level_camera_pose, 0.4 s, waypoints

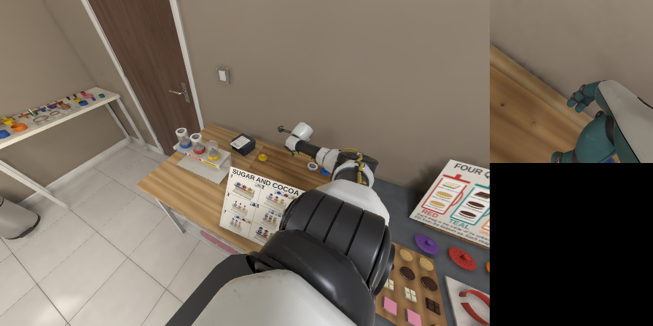R 286 633 693, 0 100 0, 45 0 89, 68, tips 15 5 124, 24 88 125, 6 89 125, -10 40 66, -21 39 59. Base. Head -49 47. Camera 757, 0 73 68, 100 0 0
R572658423500600500545500589068t500500500i500500500m500500500r500500500l500500500 B500500500 E500500

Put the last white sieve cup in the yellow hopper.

R601673413500600500553500585068r500501499l500500499
